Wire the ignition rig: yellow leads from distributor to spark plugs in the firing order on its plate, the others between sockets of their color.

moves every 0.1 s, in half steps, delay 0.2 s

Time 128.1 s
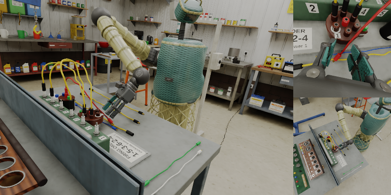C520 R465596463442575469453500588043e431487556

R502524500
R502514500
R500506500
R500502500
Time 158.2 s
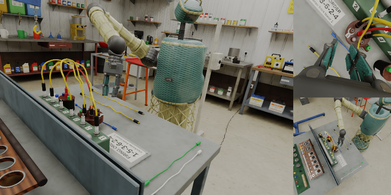C520 R462575469496595471401500514033e416479586

R454564544508480500500e463544530
R468564537506486501500e474536520
R478560531504490501500e480530513
R483550527504494501500e485522511
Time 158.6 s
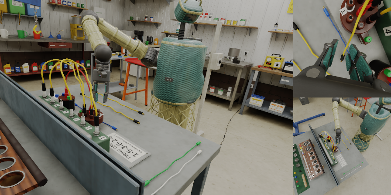C520 R450589480502597477400501495033e404490596

R489536518e490516506
R495522511
hold
R500502502
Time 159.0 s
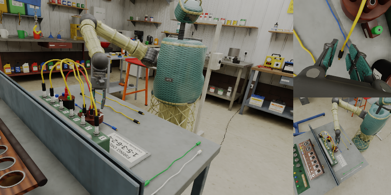C520 R446598485502598479400500491033e400496599

hold
R500500500500498500500
hold
hold
hold
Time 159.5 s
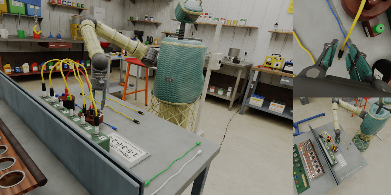C520 R446599485502598479400500490033e400496599

hold
R500510498500498500496
R500520498500496500490
R500526498500496500500
R500524500
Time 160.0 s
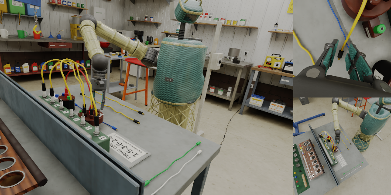C520 R446601485503598479401500489024e400497599

R502520500
R502514500
hold
hold
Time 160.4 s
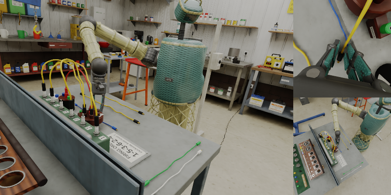C520 R446606485503598479401500487023e400498597

R500500500500500500477
hold
hold
hold
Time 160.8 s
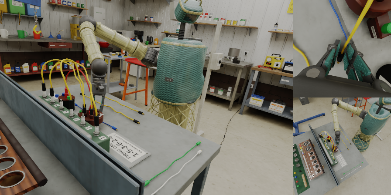C520 R446606485503598479401500487014e400499597

hold
hold
R502486500e499500504
R502474500e498498510
R502460500
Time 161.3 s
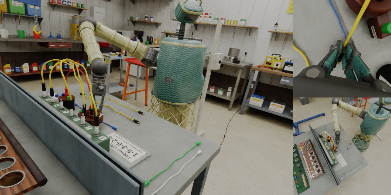C520 R446606485503598479401500487013e400499597

R502456500
R502470500
R500490500
hold
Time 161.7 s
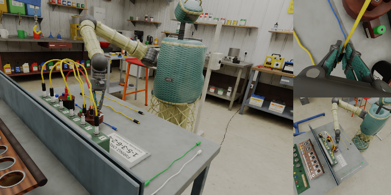C520 R446599485503598479401500487013e400497600

hold
hold
R504486499496504501500
R507470498492508500500
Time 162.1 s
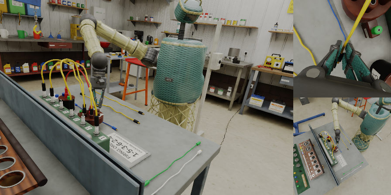C520 R446598485503598479401501487013e400496600

R515454498485516500500e499484527
R522446493478522498500
R535446490469530500500
R545448487464536503500e517460513
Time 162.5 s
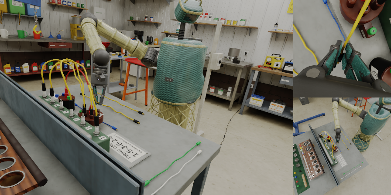C520 R447592485501596473400500494013e400494603

R551456484461538507500e514476493
R554466481463538507500e518482471
R553474477463538509500e530478446
R557476471461540515500e546476419
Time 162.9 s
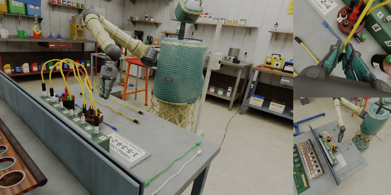C520 R456581482489586450402499519013e403487606

R558476467460542519500e561476392
R553478462462544521500e580478372
R542482455463544524500
R524486446464544528500
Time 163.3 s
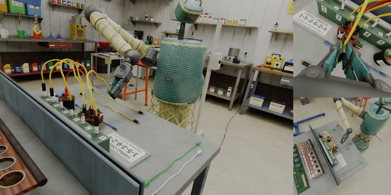C520 R468575476464567435412499548013e412482589

R507490440468542529500
R487496439475536527500
R467500444481530524500e556524426
R451504450487520517500
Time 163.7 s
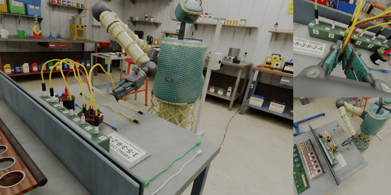C520 R474572465433540437431500573013e433480560

R443510457493514513500
R445510465496510507500
R453508474497506505500
R466506481
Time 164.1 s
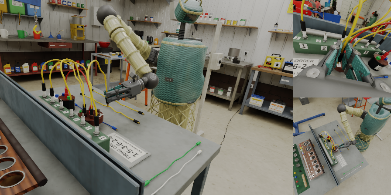C520 R465573454419524446444500583013e441484549

R480504489500502502500
R491502496
hold
hold
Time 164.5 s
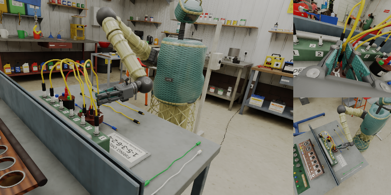C520 R457574449417521448447500585013e441486547

hold
R501504502500500502500
R503510503497500503500e502512490
R503518503497500503500e501516488
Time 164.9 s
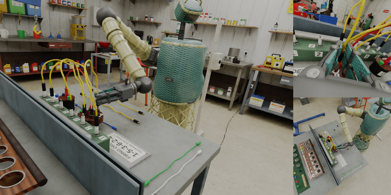C520 R457575449417520448447500585013e441487547

R500522500e501516488
R500522500e501514490
R502520500e500514492
R502512500
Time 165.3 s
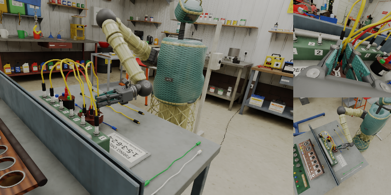C520 R457578449416518448447500585013e441489545

R500504500
hold
hold
R500504500
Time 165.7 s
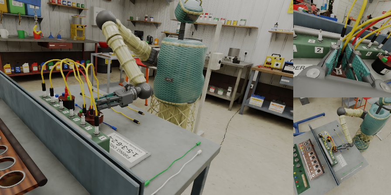C520 R457581449416518448447500585013e441491544

R500508500
R500514500
R500516502502500499500
R498516501
R498518500
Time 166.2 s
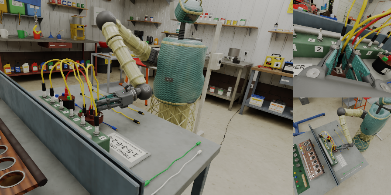C520 R457582449416518448447500585013e442492544

R500518498
R500522498
R500526500
R500528500
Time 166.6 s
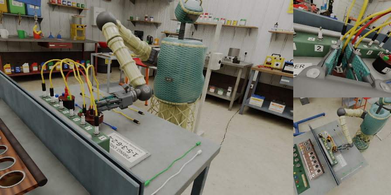C520 R457583449416518448447500585013e442493543

R498528500
R498528500505500495500
hold
hold
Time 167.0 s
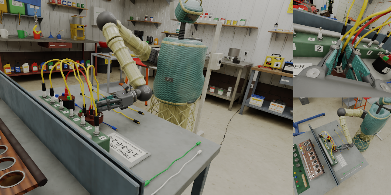C520 R457583450416517448447501585013e442493542

R499500498503500497500
R499496498505500497500
hold
R500494500
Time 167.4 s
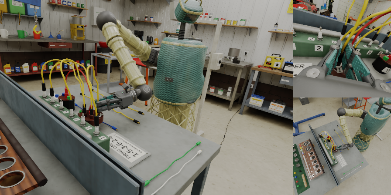C520 R457583449416519449448500585013e442492543

hold
hold
R500498500500500500500
hold
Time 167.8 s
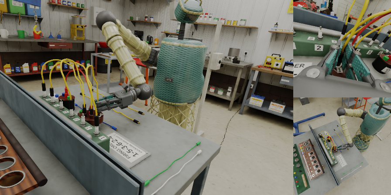C520 R457583449417520449448499585013e442492544

hold
hold
R500500500500500500500
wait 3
R500500500500500500510
R500500500500500500508
hold
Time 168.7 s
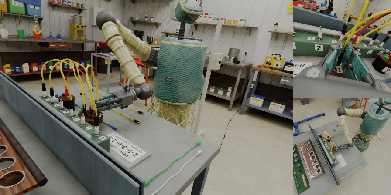C520 R457583449417521449448500585013e442492544

hold
hold
hold
R509494506500500502500
R518490511
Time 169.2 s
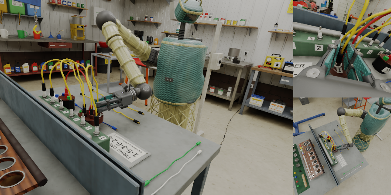C520 R457583449417521449448500585021e441492544

R530486518
R541484525498500500503
R552480532
R562476539500500500503e553454495
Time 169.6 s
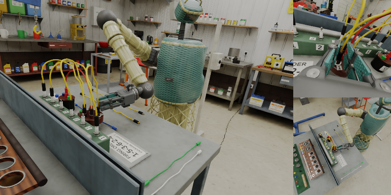C520 R460581451417520449447499585021e443490544

R566474542503502497500e554448497
R566474542506506491504e530466504
R551488536514510479500
R535504525519516466503
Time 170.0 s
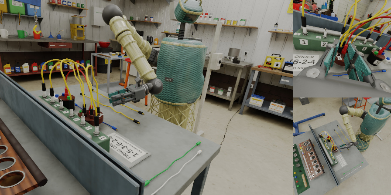C520 R473576459417521448447500585026e452482543

R524512519524520455500
R519520515526522447500e437534521
R515524514523526442500e429546521
R512524511521528441500e431550521
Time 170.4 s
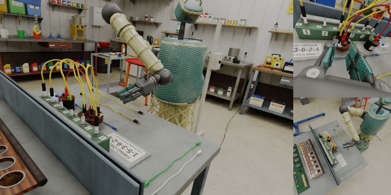C520 R482576466420545461457500590033e448481546

R514524512517530440500e435554521
R515524512513532441500e437558521
R512524511507538448500e446556517
R512526509504546453500e455552515
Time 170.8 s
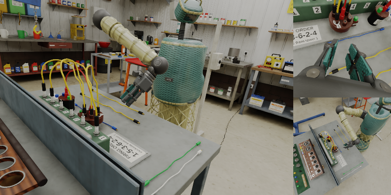C520 R485581469442580485476500597033e434492550

R512524509500554461500e462546513
R512524509496558466500e465540514
R512524509493558469500e466534518
R512526509492556473500e468534521
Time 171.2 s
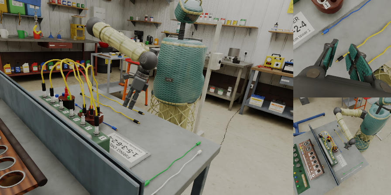C520 R488586471471596502510501600033e424502554

R514530512491550479500e470530521
R517536513492540483500e489492518
R522536512495526488500e529424507
R516528510496516493500e563376504
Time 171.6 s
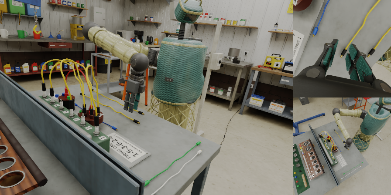C520 R491592473491600504549501587033e417509558

R512522509495512497500e572378502
R506520508497512497500e568404499
R504520507497510497500e559432496
R505518505499506498500e544454497
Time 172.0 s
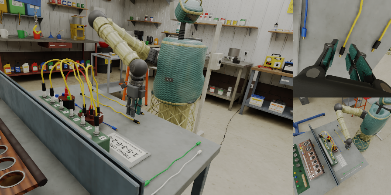C520 R495599475498600501562501578033e428488559

R505510505e526476496
hold
hold
hold
